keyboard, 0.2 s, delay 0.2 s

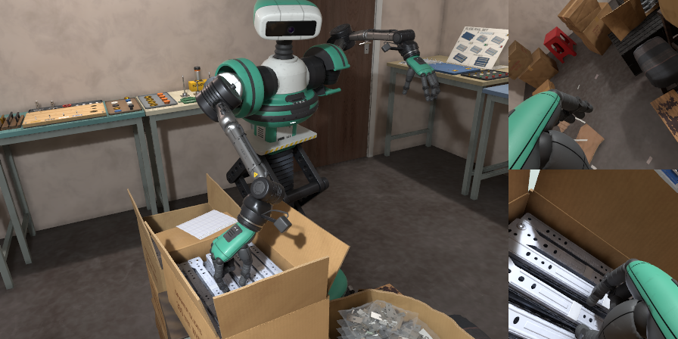R -80 601 753, 1 100 -1, -90 0 -43, 14, tips 17 27 124, 17 68 125, 7 45 63, -10 43 56, -22 42 51. L 577 395 1523, 0 100 1, -45 -1 89, 96, tips 15 12 123, 21 -106 124, 4 -106 125, -13 -107 122, -28 -104 102. Base. Camera 1483, -2 40 92, 100 5 0

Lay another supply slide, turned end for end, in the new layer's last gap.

R> a1 r35 w1 z5 thumb 0 5 -1 middle 0 -1 4 ring 0 -2 4 little 0 -2 2
